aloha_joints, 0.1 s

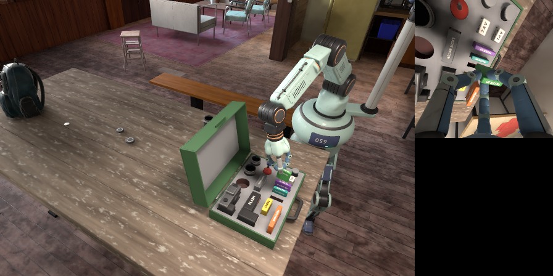R joints 32 39 77 20 66 -110, 500 -244 179, 3 28 -96, 37 89 27, 12, tips 0 -13 146, 12 7 146, -13 8 146. Torso joints 275. Base. Camera 1336 -347 921, -78 -18 -60, -24 97 1
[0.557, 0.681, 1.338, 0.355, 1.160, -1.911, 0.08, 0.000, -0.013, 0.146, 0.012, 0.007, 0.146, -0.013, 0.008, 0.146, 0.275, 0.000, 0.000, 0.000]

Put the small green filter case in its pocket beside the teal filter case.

[0.561, 0.822, 1.166, 0.413, 1.215, -2.007, 0.00, 0.000, -0.010, 0.144, -0.003, 0.004, 0.139, 0.003, 0.004, 0.138, 0.275, 0.000, 0.000, 0.000]
